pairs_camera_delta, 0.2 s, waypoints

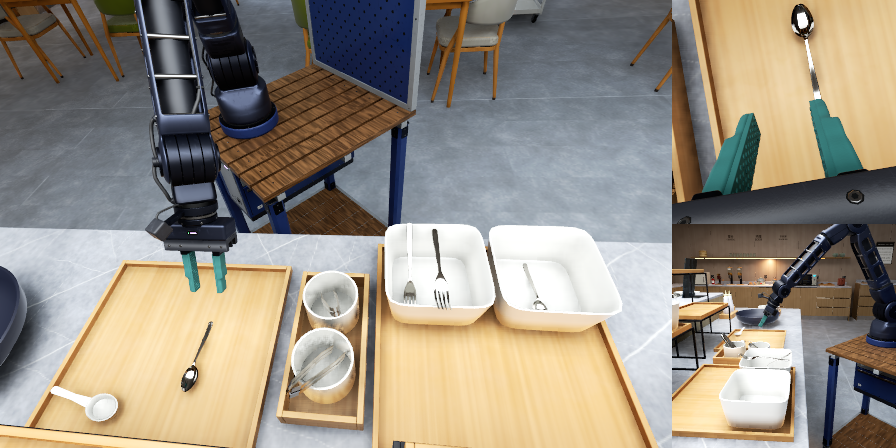R -230 108 650, 2 95 31, -99 -2 12, 39. Camera 674, -8 -66 -74

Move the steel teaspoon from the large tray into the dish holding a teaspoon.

position x=-28 y=+60 z=+24 rotation rx=-0.2 ry=+0.0 rz=+0.1
